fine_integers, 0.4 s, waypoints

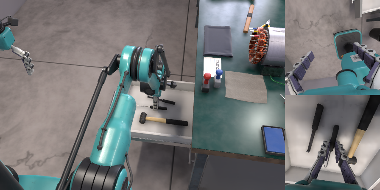R 663 -231 32, 0 0 -100, -100 0 0, 15. L 378 217 472, 0 0 -100, 0 -100 0, 116. Camera -210 -332 1086, 66 13 -74, 16 -99 -2
66296,-23128,3195,22239,-22184,-71,1493,37758,21664,47166,-31408,13,17,11600

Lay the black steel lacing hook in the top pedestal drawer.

66291,-23274,2122,22241,-22186,-63,48,37752,21669,47158,-31406,13,15,11600
